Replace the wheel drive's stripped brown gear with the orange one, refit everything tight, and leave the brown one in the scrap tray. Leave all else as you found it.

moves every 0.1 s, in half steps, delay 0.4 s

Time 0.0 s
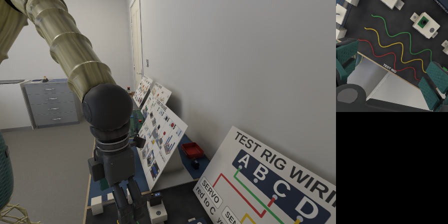C520 R475580320500600500561500421112e396458386

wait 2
R503502503501498498500
R508504508502496494500
R512508512501494492500
R516512518503492488500
R522514525502490486500
R526514526503488482500
R530514532502488479500e491488485
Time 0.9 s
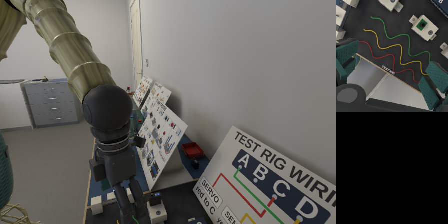C520 R477581321502600501563499422112e396458385

R531514535501486477500e488488486
R530514537499486476500e488486482
R529512538498488473500e485482474
R528510538496488472500e483480469
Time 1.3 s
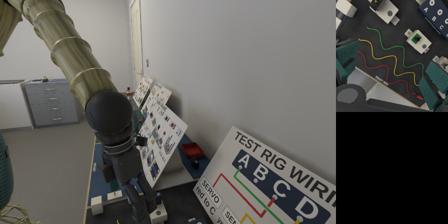C520 R482584326513599503568493427112e395456382

R523508538494488474500e483480467
R519504536491490475500e481478464
R512502533489494476500e481478462
R505500528486498477500e480478459
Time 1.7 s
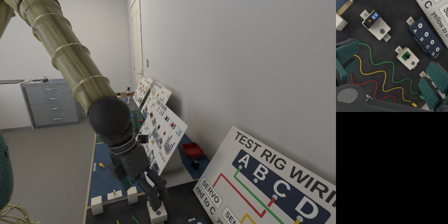C520 R489587334531595504573479434112e392453379

R501496522486504481500e484478456
R500492515491514485500e486480455
R501490507496522488500e493482456
R501490503501528492500e498486458
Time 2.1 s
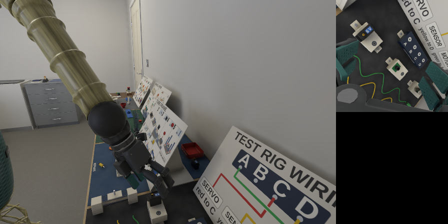C520 R493588342547588500571461441112e389449373

R500490500507534494500e500488459
R498492499512540496500e504490460
R496496498515542500500e508492460
R494498500516542502500e511494459
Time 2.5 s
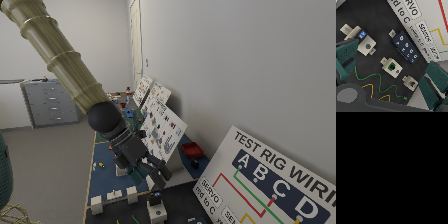C520 R493587344556582488559451436112e386445364

R488500504517542505500e510494461
R481502509518540508500e508494460
R477502514518538510500e508496460
R472504516516536513500e508496460
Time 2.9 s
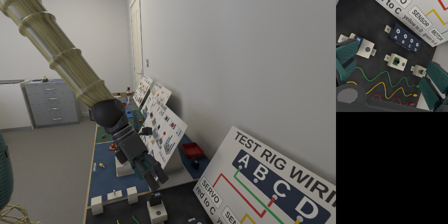C520 R493585344552583480536457417112e386443356

R467506521517534516500e508498460
R465504527519532517500e507498462
R463502530518528519500e508498464
R465500533518524519500e508498464
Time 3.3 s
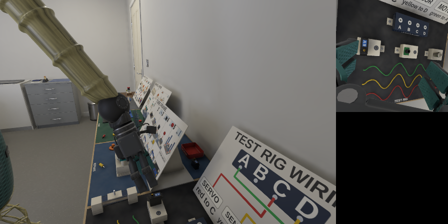C520 R488586346541589477511471405112e388442348

R466500534516522518500e508500466
R469498533516520518500e508500471
R469496533516518518500e507500473
R472494531515514515500e506500474
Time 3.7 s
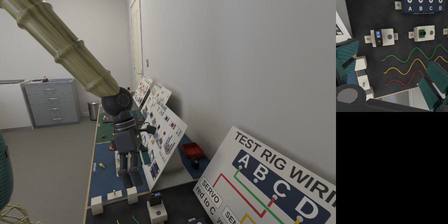C520 R481586352524595482491484402112e389441341

R477494529512512514500e506502476
R480494526511510511500e506502481
R484496522509508510500e504502484
R487496516508506508500e505500487
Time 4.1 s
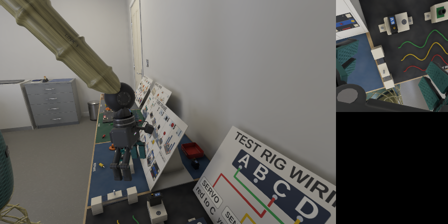C520 R474586359510599492478494403112e390441336

R492498510504504506500e504500491
R496498505503502503500e502500494
Re502500496
hold
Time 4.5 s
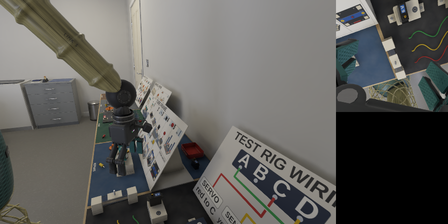C520 R470585365502600498472499404112e390441333

hold
R488502528500534500460
R477504555498570499460
R468506576498592499460
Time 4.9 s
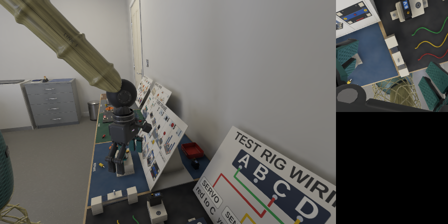C520 R469585366500600500470500405112e391441331

R466508581498604499460e444512639
R467510577501608498474
R467510577501608498500
R468508576500600500500e441530616
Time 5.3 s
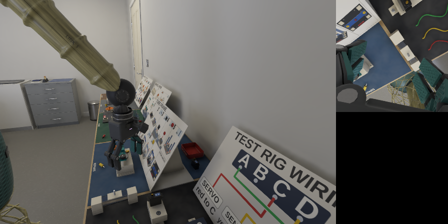C520 R466585373500600500440500420080e387441343

R471510568500590500500e464520565
R476512557503584499500e487508521
R479516550503584499500e501502503
R484514539500566500500e510500498
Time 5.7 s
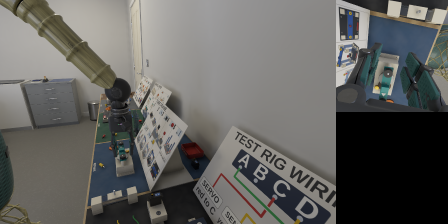C520 R459587390500600499401500487045e374445373

R492508520500532500500
R498502504502508501500
hold
hold
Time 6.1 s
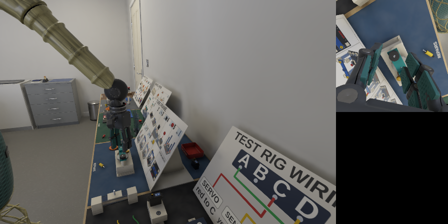C520 R454590403500600500412501547045e368449383

R501528503500500500496
R500554504
R500560504
R499548502
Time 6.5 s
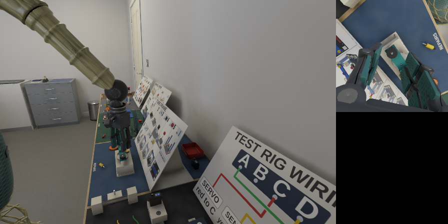C520 R453591404500600500416500554046e369449383

R498524499
hold
R500500500
R500500500500500500471
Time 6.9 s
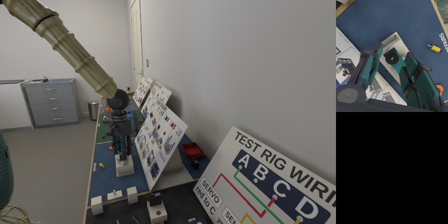C520 R454601405500600500416500554042e376452386

hold
hold
hold
hold
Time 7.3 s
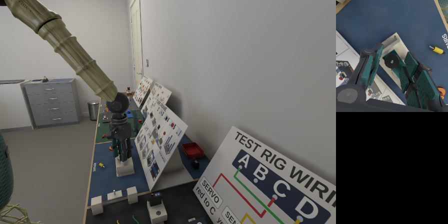C520 R453603405500600500416500554041e378453387

hold
R499498502500454500500
R499498502500408500500e546480431
R500498500502392501500
R500500500501390503500
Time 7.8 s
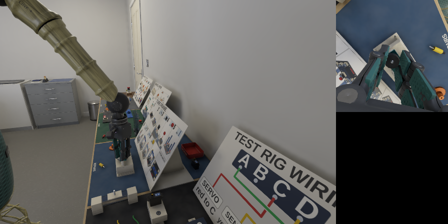C520 R453603405500600500416500554022e378453387

R500500500501390503500
R499500502501392503500e564494414
R499500502502392505500
R499500502502392505500
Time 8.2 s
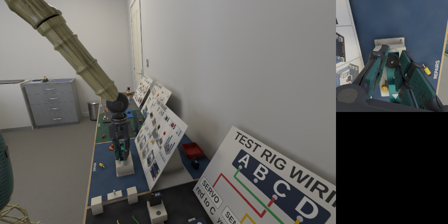C520 R453603405501600499400501494022e385450377

R499500502501392503500
R497500501501392503500
R499500502501392503500e567518418
R497500501501392503500
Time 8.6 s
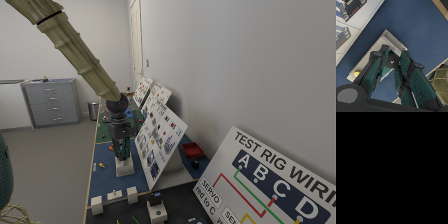C520 R453603405501600500428500430022e397448360

R497500501501392503500
R499500502501390503500e571538415
R499500502500392504500
R499500502500392504500
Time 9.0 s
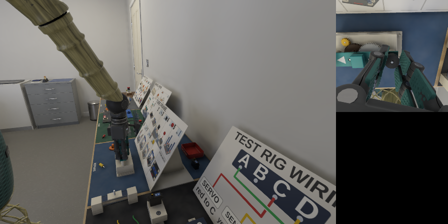C520 R454603405501600500511499401022e410451344

R499500502503392503500e568554420
R498498504503392503500
R498498504502392505500e564562429
R498498504500392504500
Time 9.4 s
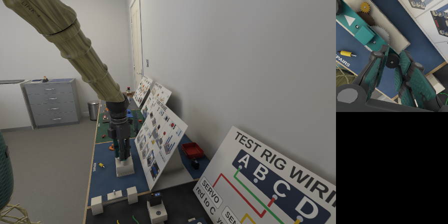C520 R454603405501600499580499440022e423458328

R498498504501392503500e554564443
R498498504501392503500
R498498504501392503500
R498498504501392503500e540558461
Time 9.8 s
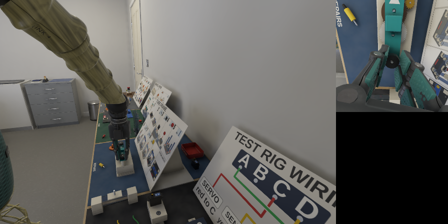C520 R454603405501600499599500517022e436469314

R498498504501392503500
R498498504500390504500
R498498506501390503500e528548475
R498498506501392503500
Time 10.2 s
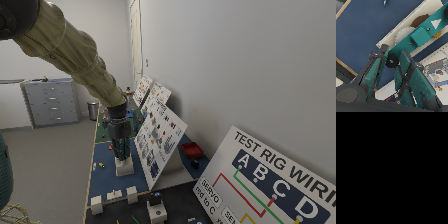C520 R454603404501600499556500583022e446480304

R498498506501392503500e524544480
R498498506501392503500
R498498506501392503500
R498498506501398503500e517536485
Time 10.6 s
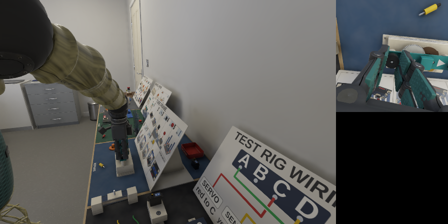C520 R454603404501600499477501597022e452491298

R498498506501436503500
hold
hold
R498498506502500501500
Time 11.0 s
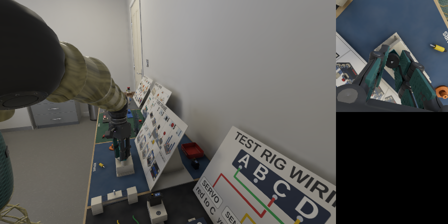C520 R454603404501600499414501552022e457499294

hold
hold
R498498506502502501512
hold
hold
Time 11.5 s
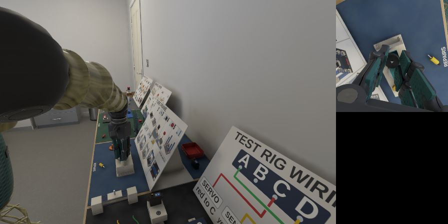C520 R454603404501600499406501534022e458502293

hold
R498500499500508500500
R498500499500544500500
R497500501500586500500e490476509
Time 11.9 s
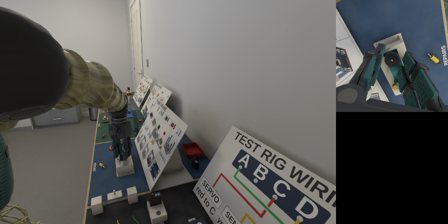C520 R454603405501600500406501535034e458502293

R499500502500606500500
R500500500500608500500
R500498500500608500500e479462515
R498498499499608497500
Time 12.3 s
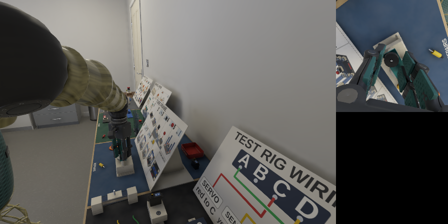C520 R453603405500600500416500555034e457501294

R500500500499608497500e476460520
R500498500500608500500
R498500499500610500500
R498498499499608497500e469448533
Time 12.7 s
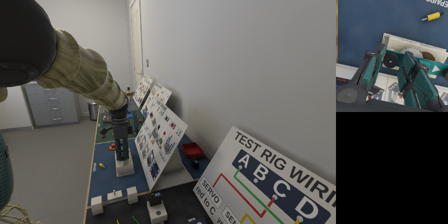C520 R453603405500600500482500598034e454493297

R497498501499608497500
R500500500500608500500
R500500500500608500500e455448544
R500498500498610499500
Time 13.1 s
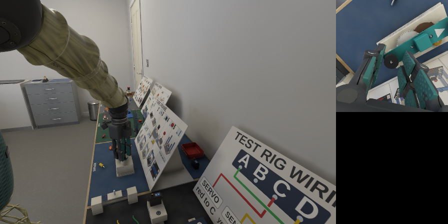C520 R453604405500600500559500581034e448484302

R500498500499608497500e449446554
R500500500499608497500
R500500500500608500500
R499500502500608500500e440454566
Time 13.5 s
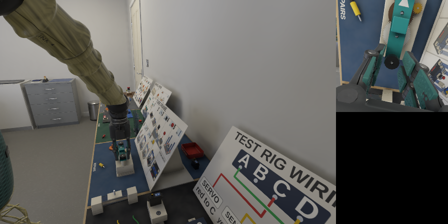C520 R453604405500600500599500512034e439472310

R497498501499608497500e439458568
R498498499499608497500
R500500500500608500500
R500500500500610500500
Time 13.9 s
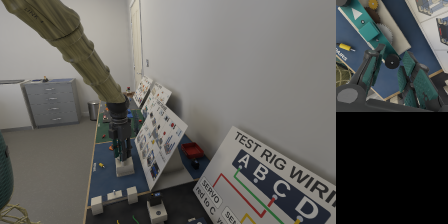C520 R454604405499600500577501436034e428461323

R500500500498608499500e439478574
R500498500498608499500
R500500500499608497500
R500500500499608497500e443490574
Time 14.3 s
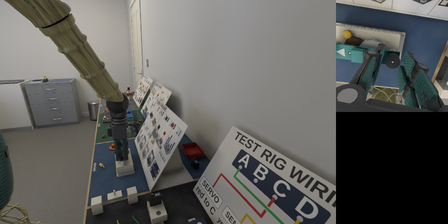C520 R453604405500600500507500400034e415453339

R498500499500606500500
R500500500500608500500
R500500500498608499500
R499498502499608497500e445508574
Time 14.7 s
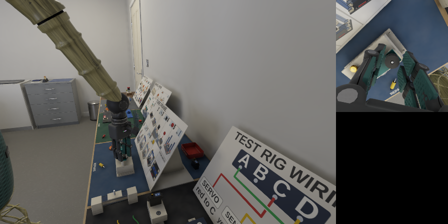C520 R453603405500600500432500427034e401449355

R500498500499608497500
R501500498500600500500
R500500500500562500500
hold
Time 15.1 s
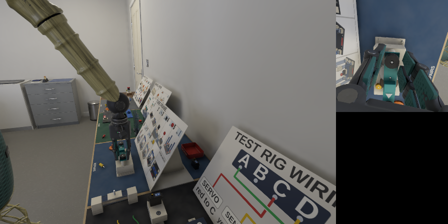C520 R453603405500600500400500499034e389449371

R499500497500502500500
R500500500500500500479
R499500502
hold
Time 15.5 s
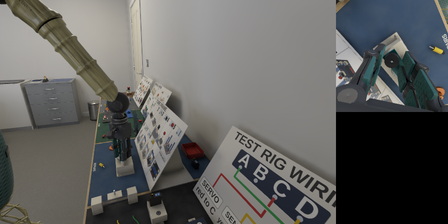C520 R453603405500600500416500554034e380452385

hold
R498500499500492500500
R498500499500454500500
R498500499500414500500
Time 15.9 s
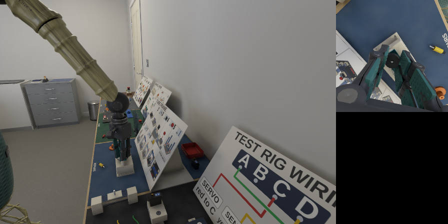C520 R454603405500600500416500555022e380452385

R498500499501394503500e556482417
R498500499501390503500
R498500499501388503500
R498500499501390503500e567496413
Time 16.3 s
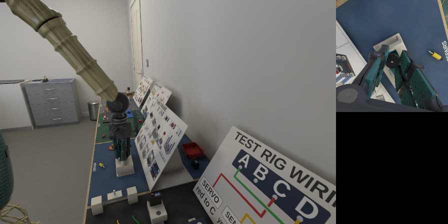C520 R454603405500600500410500543022e381451383

R500500500500392504500
R500500500502392505500
R500500500500392504500
R500500500501390503500
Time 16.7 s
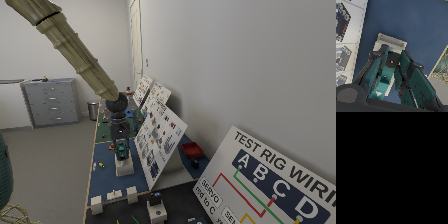C520 R453603405501600499411501455022e392448368

R500500500501390503500e569522418
R499500502501392503500
R499500502501392503500e569536418
R499500502501392503500
